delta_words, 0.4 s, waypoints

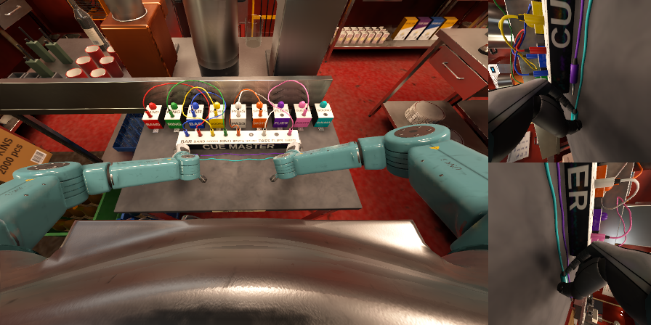R 248 597 340, 71 70 5, -8 0 100, 12, tips 15 28 124, 15 67 126, 6 43 74. L -294 598 331, -71 71 2, -3 0 -100, 12, tips 15 -28 124, 16 -66 125, 7 -44 74. Base. Head 0 62. Camera 611, 0 88 47, 100 0 0

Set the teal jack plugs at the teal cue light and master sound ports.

R down 4 tipaway 0 close 3t500503500i500497500m500500500 L down 3 tipaway 0 close 1t500499501i500501501m500500500 B500500500 E500499
